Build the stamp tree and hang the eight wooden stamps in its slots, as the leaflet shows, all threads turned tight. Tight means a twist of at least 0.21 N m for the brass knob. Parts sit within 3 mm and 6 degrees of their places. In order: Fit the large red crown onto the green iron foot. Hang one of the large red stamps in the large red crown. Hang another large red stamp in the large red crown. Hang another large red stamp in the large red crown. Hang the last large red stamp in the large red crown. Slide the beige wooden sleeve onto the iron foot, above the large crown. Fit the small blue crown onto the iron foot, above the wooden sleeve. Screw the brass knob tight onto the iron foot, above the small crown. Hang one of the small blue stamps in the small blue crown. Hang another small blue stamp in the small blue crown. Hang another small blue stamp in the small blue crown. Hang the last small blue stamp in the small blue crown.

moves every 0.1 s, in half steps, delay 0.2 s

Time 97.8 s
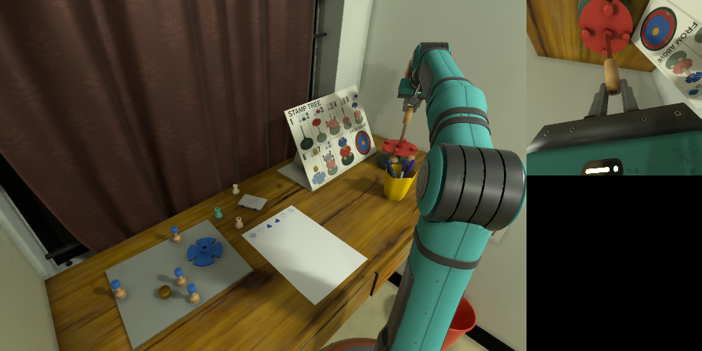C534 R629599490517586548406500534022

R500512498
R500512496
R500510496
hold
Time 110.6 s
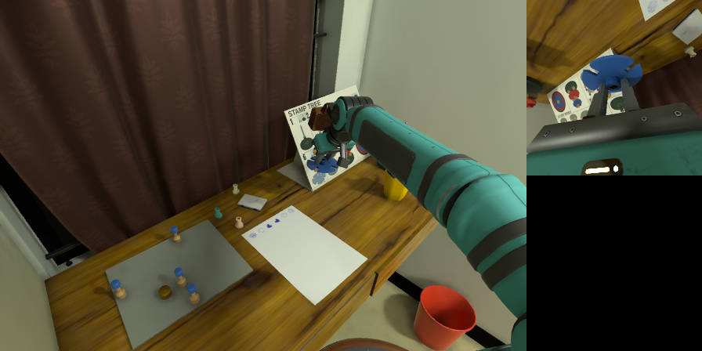C534 R545616438485585551404499473025

R632470581
R632470581
R632472581
R631472579
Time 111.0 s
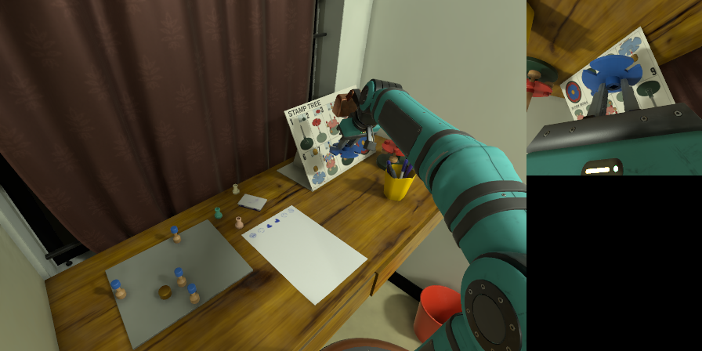C534 R565611451485585551404499473025

R631472577
R631472577
R631474577
R631476579
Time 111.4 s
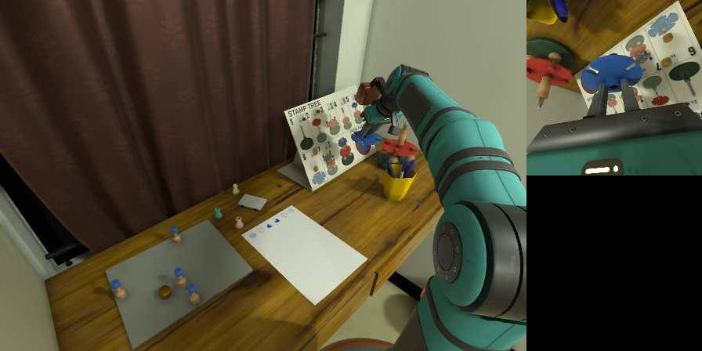C534 R585607464485585551404499473025

R631480579
R629484577
R623492574
R612498566
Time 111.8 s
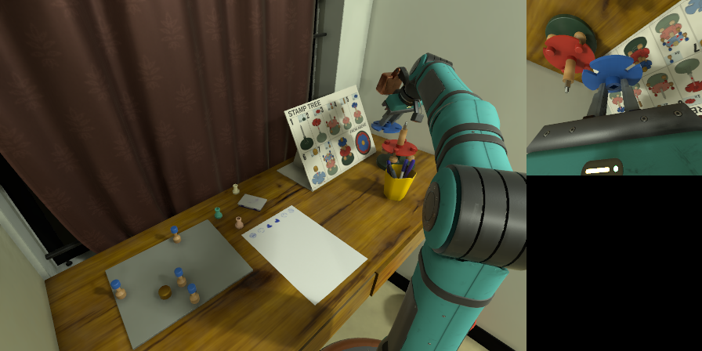C534 R606604476485585551404499473025

R589506552
R561512535
R534510517
hold
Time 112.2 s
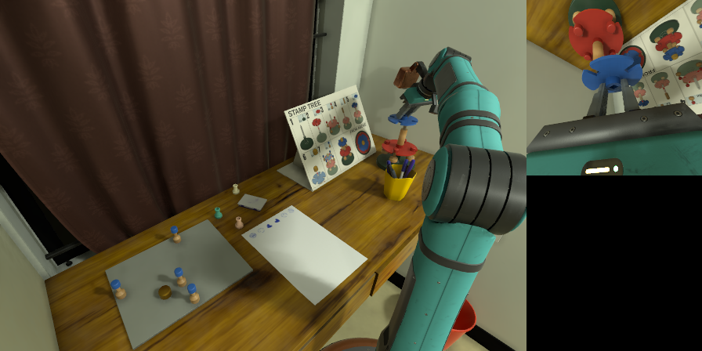C534 R624604487485585551404499473025

R506500499
hold
hold
hold
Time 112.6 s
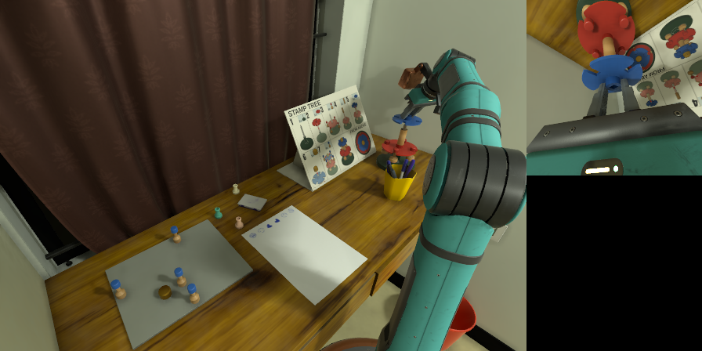C534 R628605490485585551404500473025

hold
hold
R500496496
hold
R499496494
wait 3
R500498498
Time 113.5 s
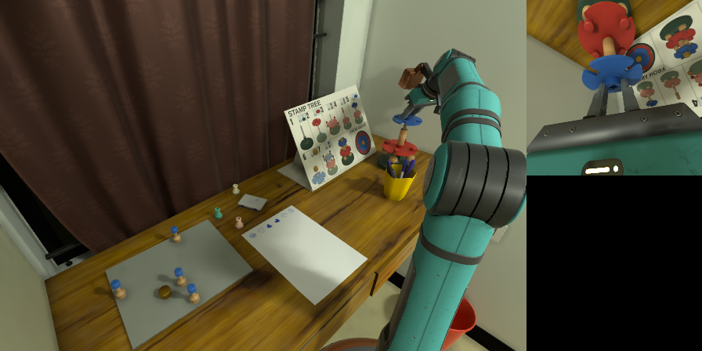C534 R628605489485585551404500473025

R500500498
R500502498502502500500
R500506498
R500508496
R500512496
R500512498
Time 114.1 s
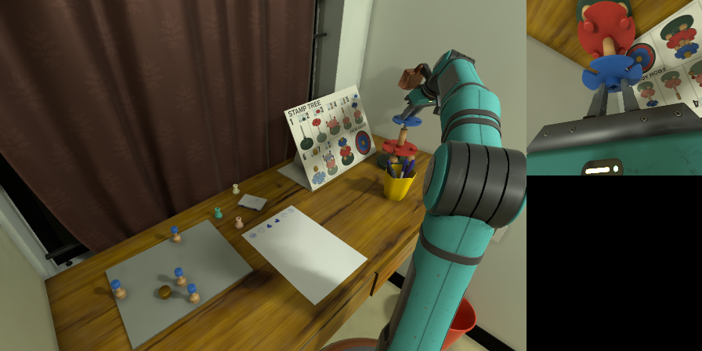C534 R628606490486584552404500473025

R500512498
R500510498
R500512496
R502512496
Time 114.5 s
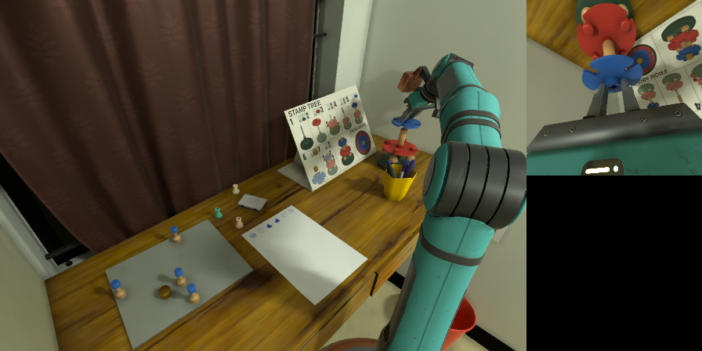C534 R628608490486584552404500474025

R502512496
R502510496
R500510498
R500510498
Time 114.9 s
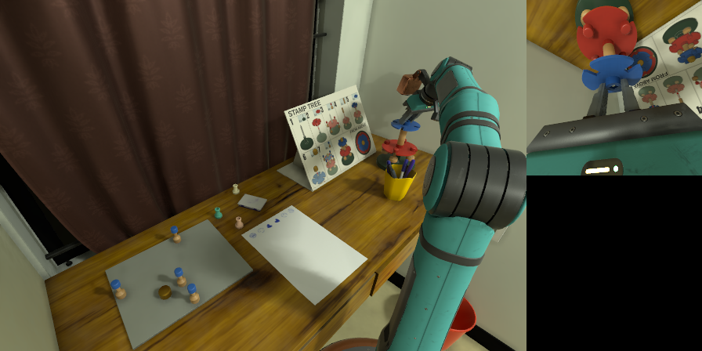C534 R628610489486584552404500474025

R500512498
R500512496
hold
R500502496
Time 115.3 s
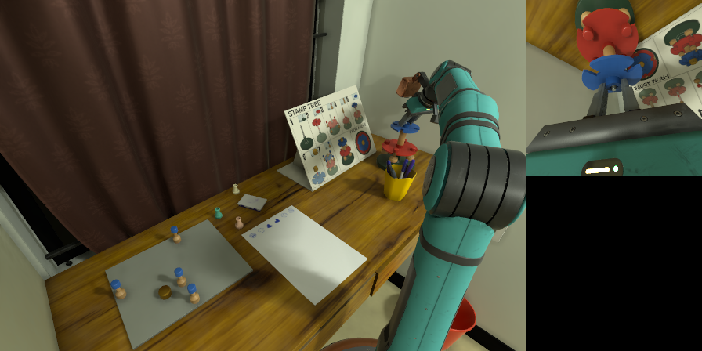C534 R628613490486584552404500474025

hold
hold
R502498498500500500514
hold
hold
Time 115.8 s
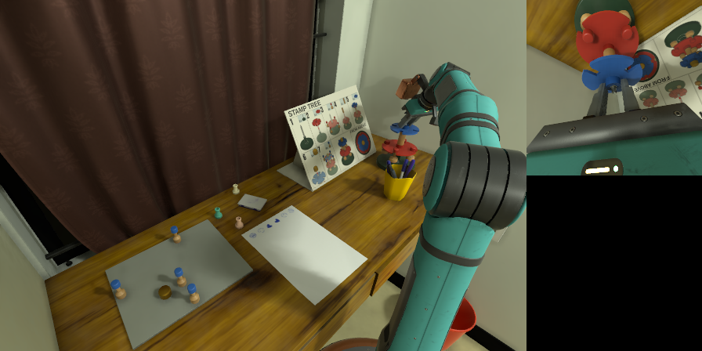C534 R628614489486584552404500474025

hold
R499490494
R501480492
R496466480500498500500
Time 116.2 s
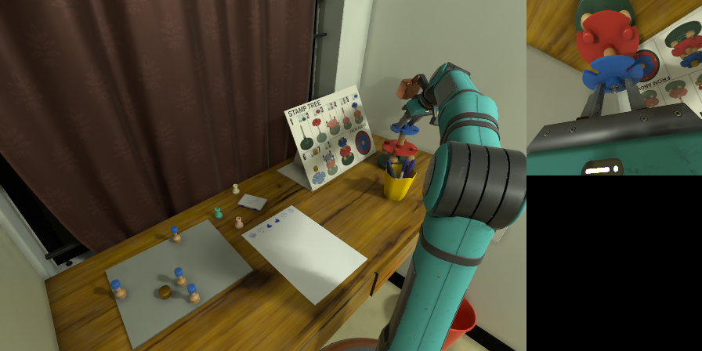C534 R628614490486584552404500474039

R485456467498496500500
R463452449496492498500
R439454427494488499500
R418460411494484497500
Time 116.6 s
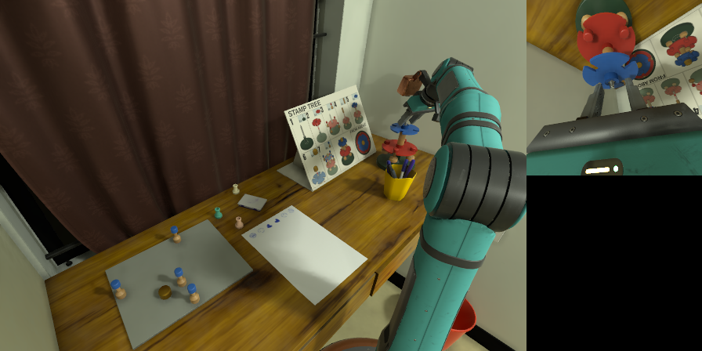C534 R626609486485585551404500472039

R403470402492482497500
R395476399490482497500
R389484399490480497500
R387490399490480497500
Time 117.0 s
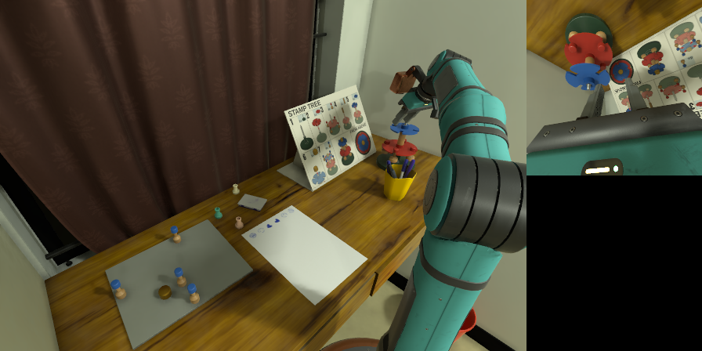C534 R614604474483587547406501465039

R385494402490480497500
R383500404490480495500
R381502406490480495500
R380504408490480495500
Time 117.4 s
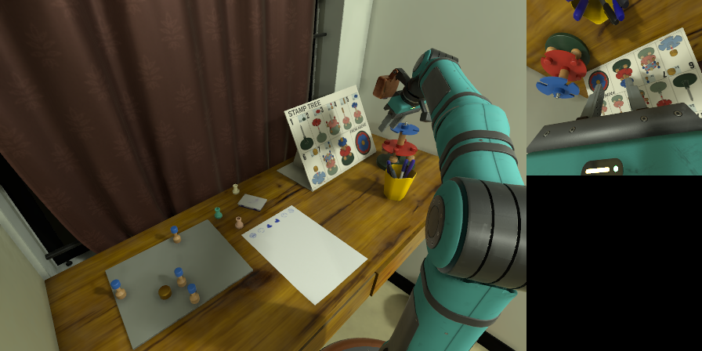C534 R596602459480590540411500455039

R380506408492480497500
R380508410492480497500
R380510410492478495500
R380512410492478495500
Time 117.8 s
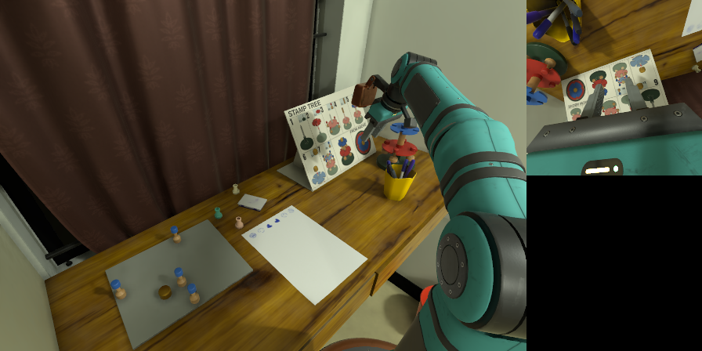C534 R575604443479592533417501445039

R378514412492478495500
R378514412492480495500
R378516412492480495500
R378516414492480495503
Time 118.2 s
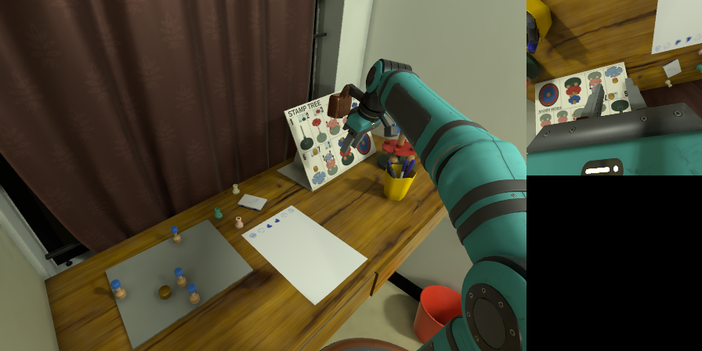C534 R555606430479594526424501435039

R378518414492480495500
R378518414492480495500
R378520414493480495500
R376520416493480495500
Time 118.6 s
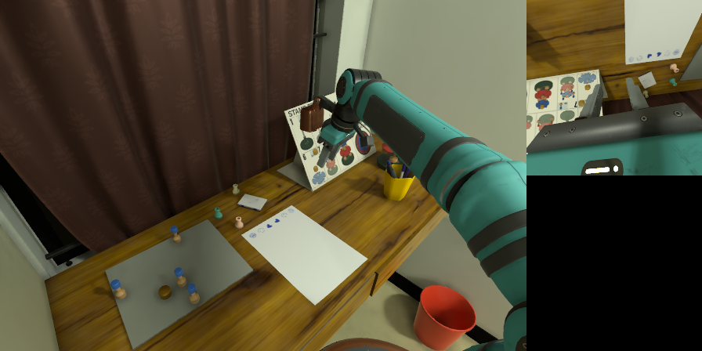C534 R538609418480596520430501429042

R376520416493480495500
R376520416493480495500
R376522416493480495500
R378522416493480495500
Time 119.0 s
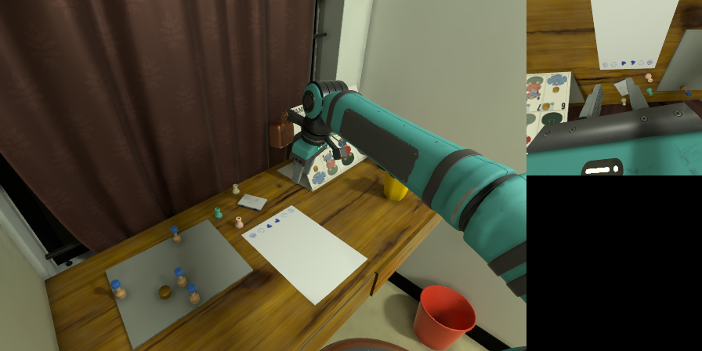C534 R517613404483597514439501421042

R378522416493478495500
R378524416493478493500
R376524416493480493500
R376526416493480493500
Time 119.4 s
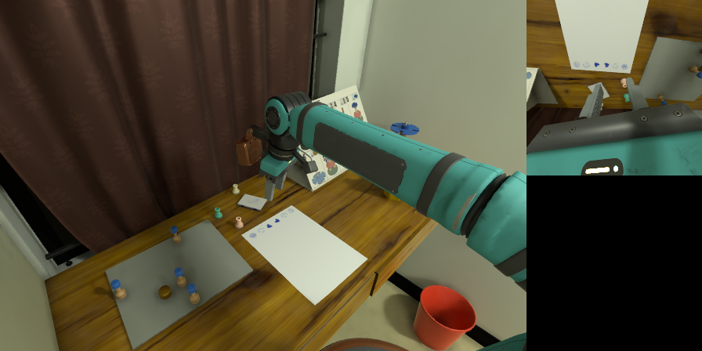C534 R497617391486599510449501414042

R378526416495480494500
R378528414495480494500
R378528414495480494500
R378528414495480492500
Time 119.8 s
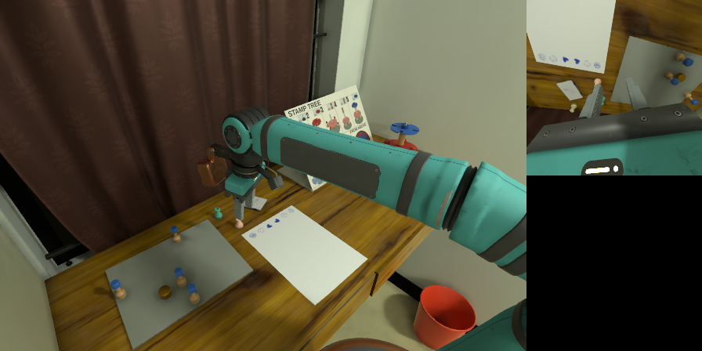C534 R481621380489599506457501410042

R378530416495480492500
R380534416495480492500
R382538416495480492500
R384546416495482492500
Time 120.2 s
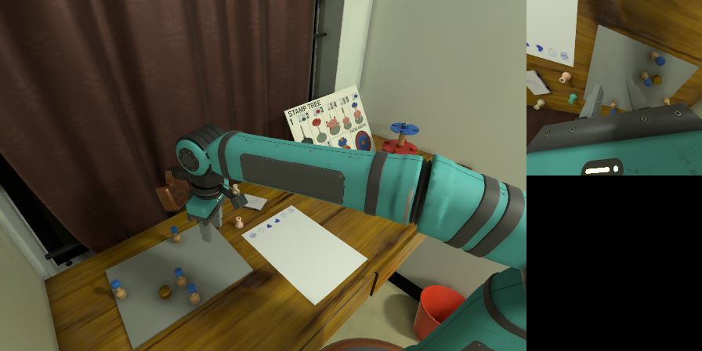C534 R459626366494600503469501405042

R388554417495482492500
R399564427495484494500
R419574441497486494500
R442572459
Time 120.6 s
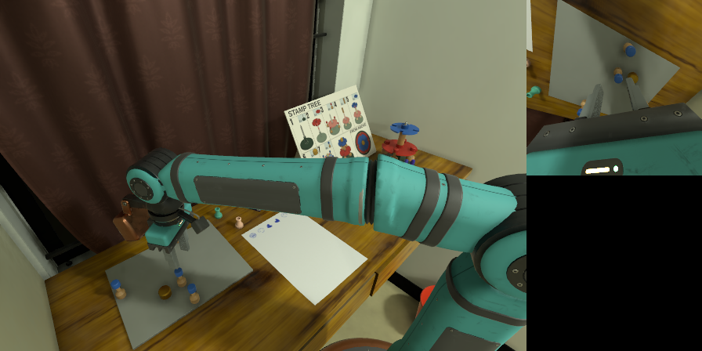C534 R444633355498600501477501403042

R466562475
R483544487498498500500
hold
hold
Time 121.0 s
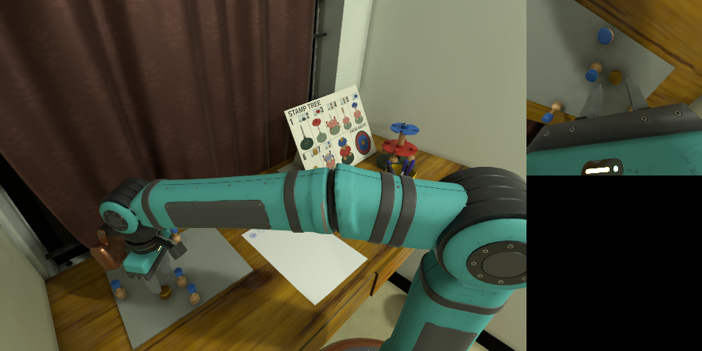C534 R435644348500600501482501402042

hold
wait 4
R504498502
hold
R504498502
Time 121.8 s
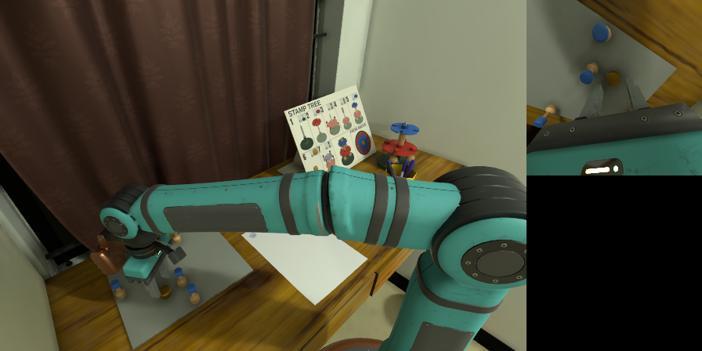C534 R434646348500600500482500402042

hold
hold
R504508500
R504520500
R504532500
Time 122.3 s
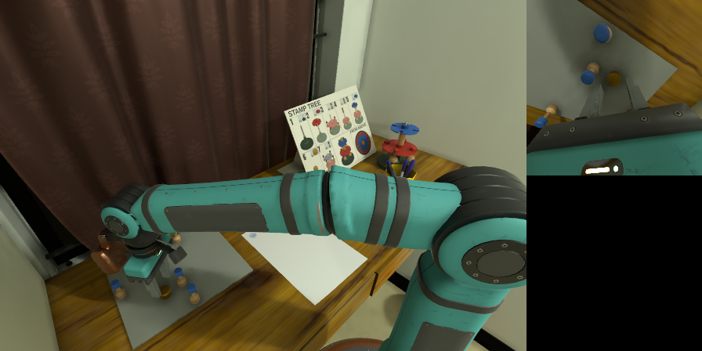C534 R434646348500600500482500402042

R502538500
R502534500
R502526500
R502516500
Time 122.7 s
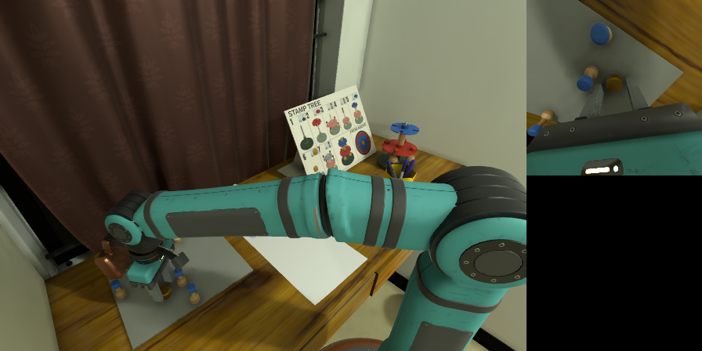C534 R434651348500600500482500402042

hold
hold
hold
R502498500500500500460
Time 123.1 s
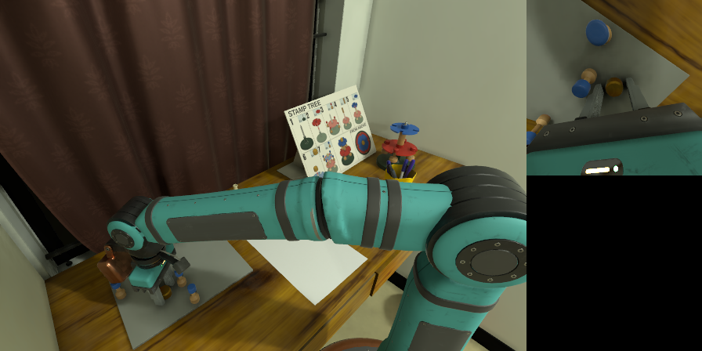C534 R434654348500600500482500402042

R502498500500500500460
R502498500500500500466
hold
hold
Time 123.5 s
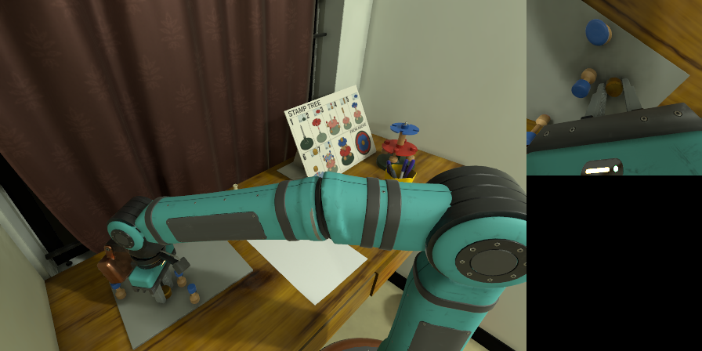C534 R434654348500600500482500402029

hold
R502484500
R502468504
R501442514500496502500
R502420528500492502500
R506406550500484500500
R516404571500480500500
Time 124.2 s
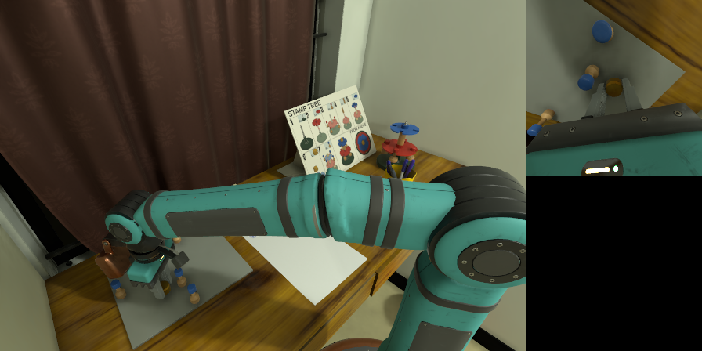C534 R434647350500600500484500401029

R536412589500476500500
R557422599500474500500
R579434601502474500500
R595446602502474500500
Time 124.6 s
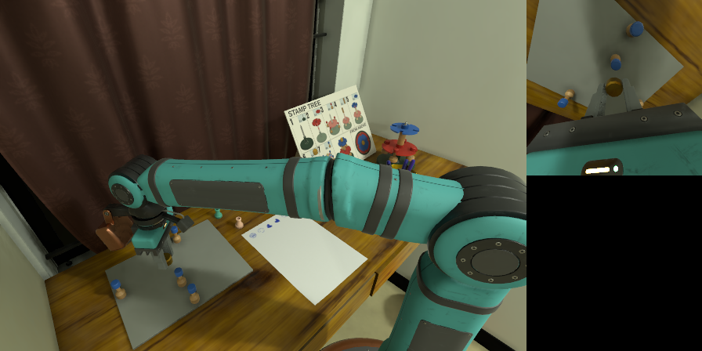C534 R437635360500600499494499400029

R607456597502476500500
R615460594502478500500
R618466590502478500500
R620470588502480498500
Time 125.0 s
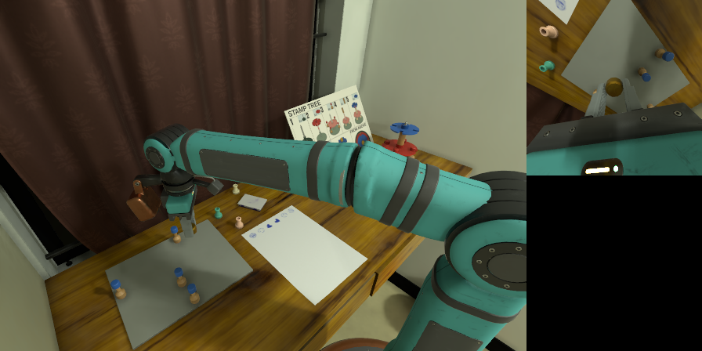C534 R451627376499600499508500400029

R624472586502480498500
R624476586502480498500
R626476583500480498500
R626478583500482498500
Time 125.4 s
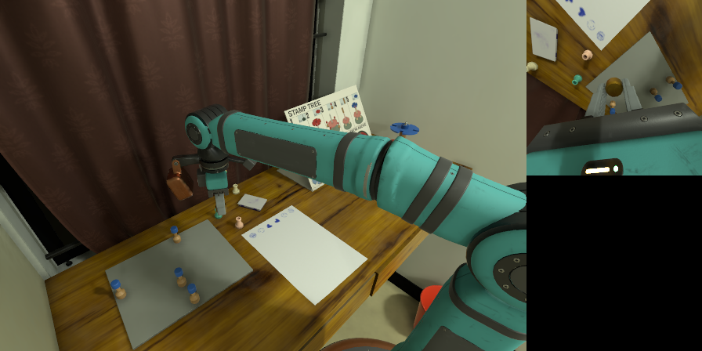C534 R470622390499600500519500402029

R628478581502482498500
R628478581502482498500
R629478579502482498500
R628480581502482498500
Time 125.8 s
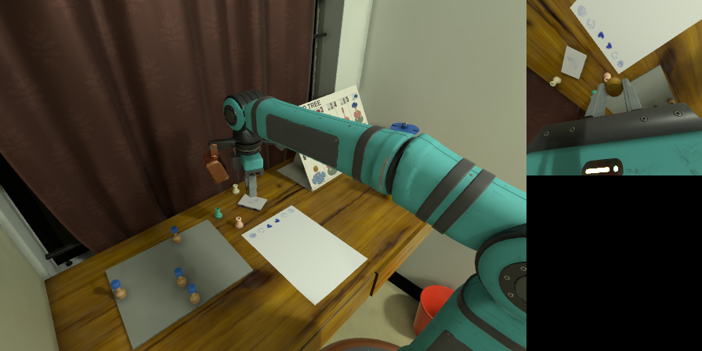C534 R492618404499600500530500405029

R628482581502482498500
R630482581502482498500
R629482579500482498500
R629482579500482500500
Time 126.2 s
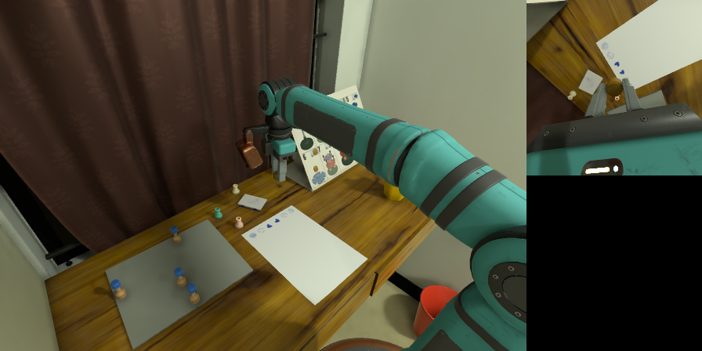C534 R512615417499600500540500408029

R629484579500482498500
R629484579502482498500
R629484579502484498500
R629484579502484498500
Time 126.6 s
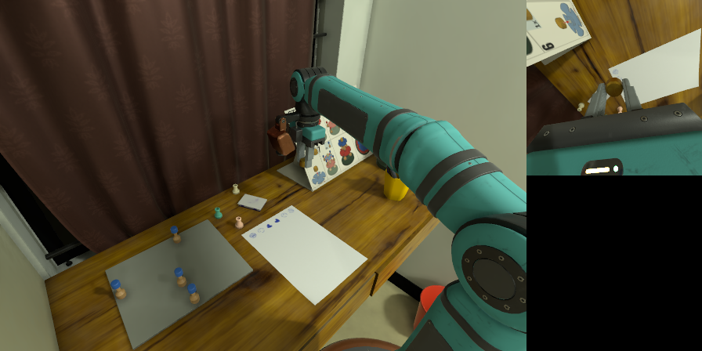C534 R529613428499600499548500412029

R629484577502484498500
R629486579500484498500
R629484577500484498500
R631486579500484498500
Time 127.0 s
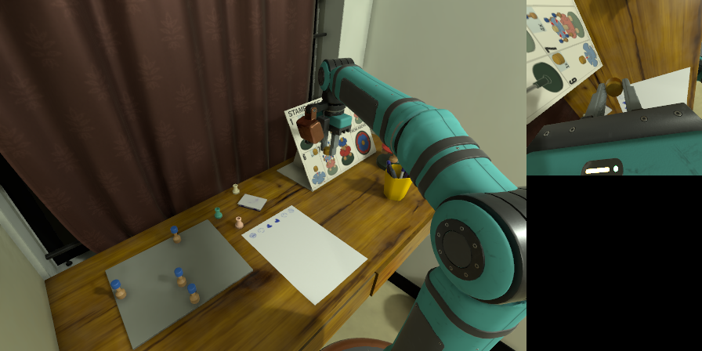C534 R552610442499600500556500417029

R631486577502482498500
R631486577502482498500
R629486577502484498500
R629486577500484498500
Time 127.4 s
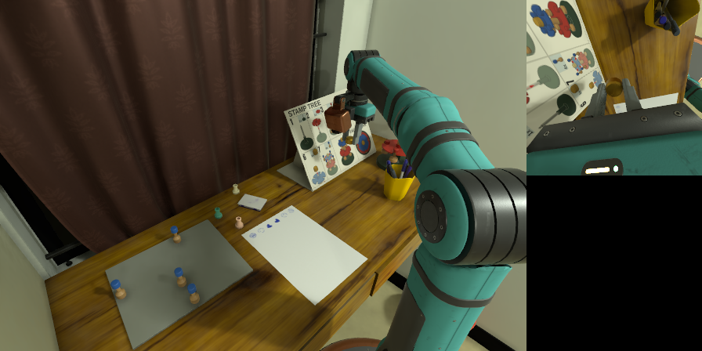C534 R569609453499600500563500422029

R629488577500484498500
R629488577500484500500
R629488577500484500500
R629490577502484500500
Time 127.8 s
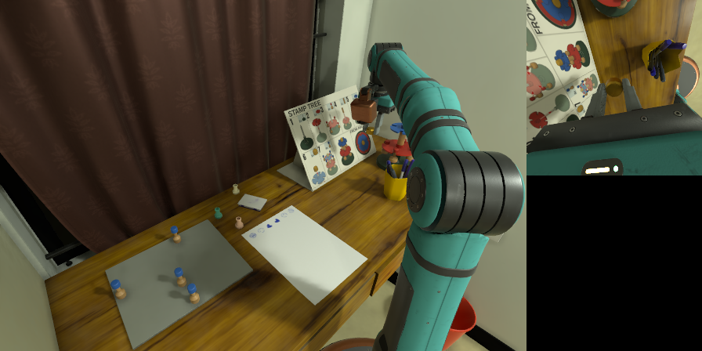C534 R590607465500600500570500428029

R631492577502484498500
R629494575502484498500
R621498570500486498500
R608502563500488498500
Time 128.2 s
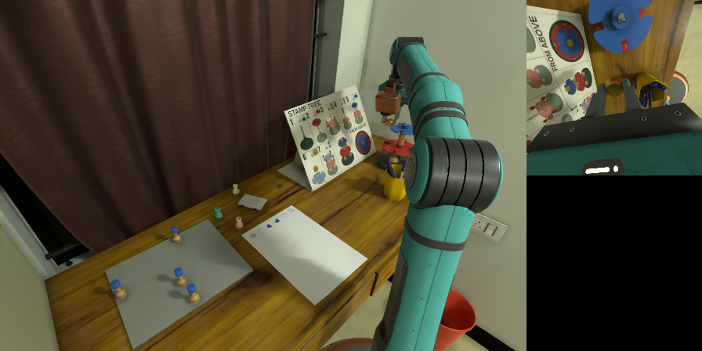C534 R610605477499600500576501435029

R582508547500490498500
R557510529
R529508513502496500500
hold
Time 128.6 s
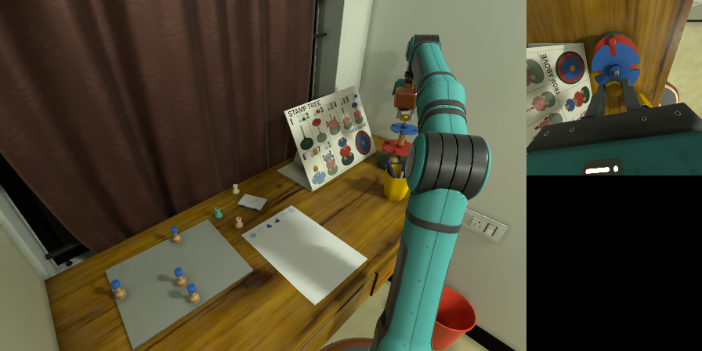C534 R626606487500600499580500440029

hold
hold
hold
hold
hold
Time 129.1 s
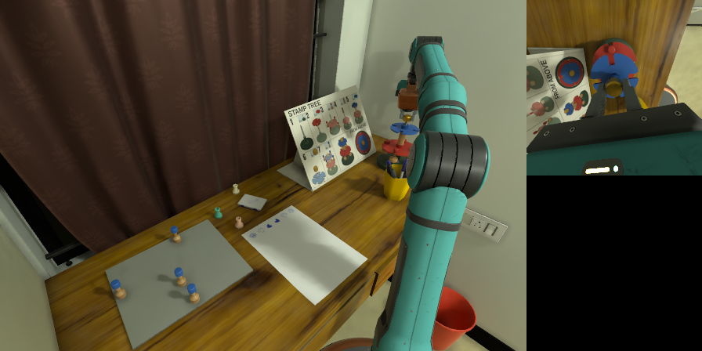C534 R629607488500600500581500441029

R500496496
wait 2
R499498494
R497500494
R497504492
R497506494
R500506496
R502506496
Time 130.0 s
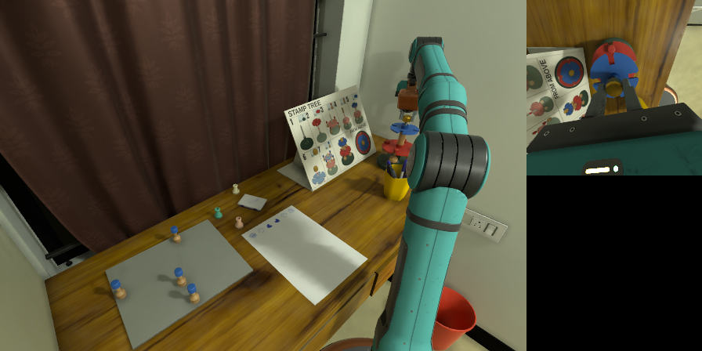C534 R628608488500600500581500441029

R502508498
R500496498
hold
R500490496
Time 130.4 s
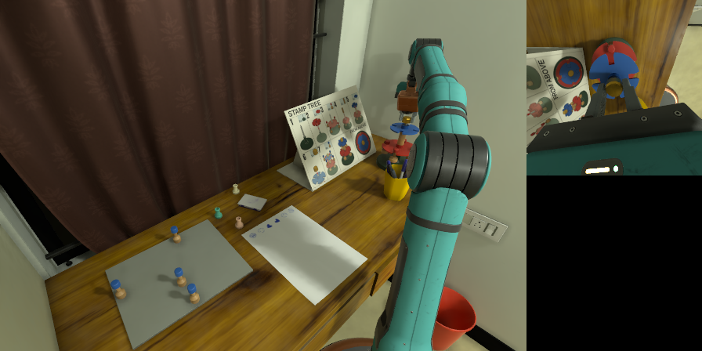C534 R628609488500600501581500441029

hold
hold
hold
hold
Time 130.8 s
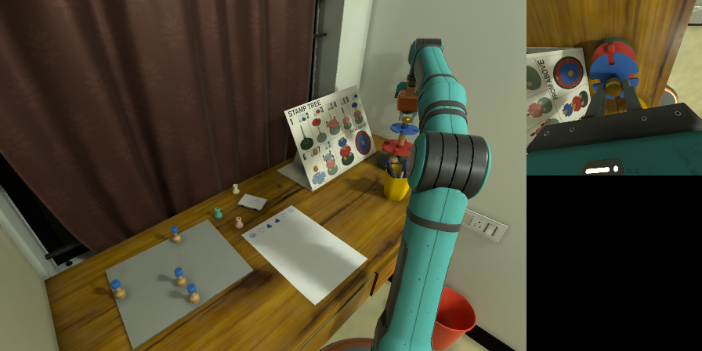C534 R628609488500600500581500441029

R500498498
R498500498
hold
R498500496
R499500494500500500500
hold
R501500494
R502500496
hold
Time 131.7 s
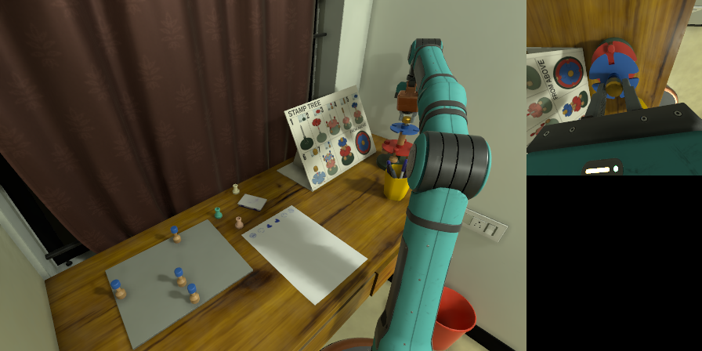C534 R628609488500600501581500441029

R502502498
hold
R500502500
R498500498
hold
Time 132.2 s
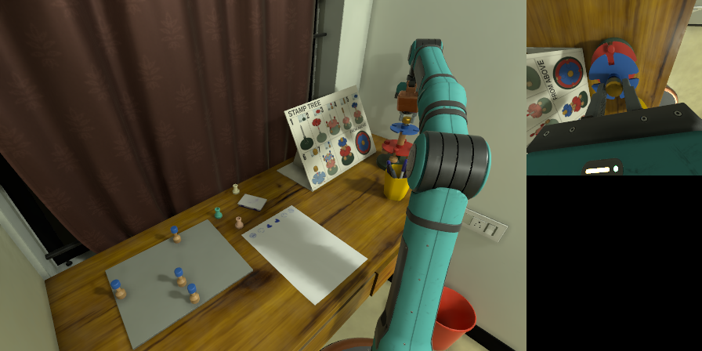C534 R628609488500600500581500441029

hold
R500496496
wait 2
R500498496
R500500496
R500502496
R500504496
hold
